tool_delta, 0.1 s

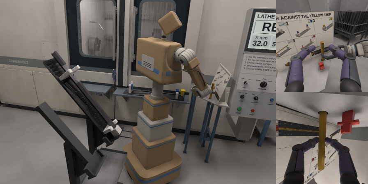R 741 649 1567, 77 37 53, -57 0 82, 13, tips 0 -15 145, 0 14 146. L 646 506 1645, 79 17 -58, -59 0 -81, 36, tips 0 27 146, 0 -26 147. Base. Camera 1525, 2 40 92, 100 -4 0

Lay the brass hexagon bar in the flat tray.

R438499476491499497487t500522488i500465480 L501500501i500500500 B500500500
